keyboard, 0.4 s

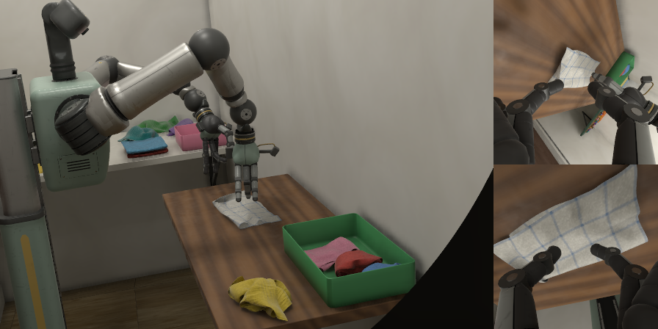R -53 613 1873, -3 100 1, -4 1 -100, 37, tips 0 -28 145, 23 103 129, 0 26 146, -23 103 129. L -116 557 2092, 41 67 -62, 58 -72 -39, 30, tips 0 25 145, 23 -102 129, 0 -23 147, -23 -100 132. Base. Camera 686, -3 27 96, 100 9 0

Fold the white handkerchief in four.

R> a7 f7 w9 q7 l1 L> r6 w9 k8 q7 j12
